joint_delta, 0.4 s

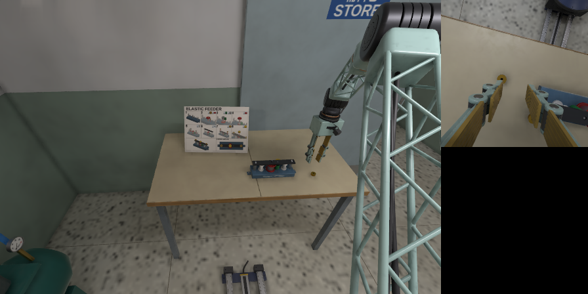R joints 24 56 81 0 49 -29, 842 -359 938, -9 3 -100, -10 99 4, 48. Torso joints 230. Camera 66 205 1670, 78 -5 -63, -6 -100 0

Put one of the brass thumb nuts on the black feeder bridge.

R519516542500388348500
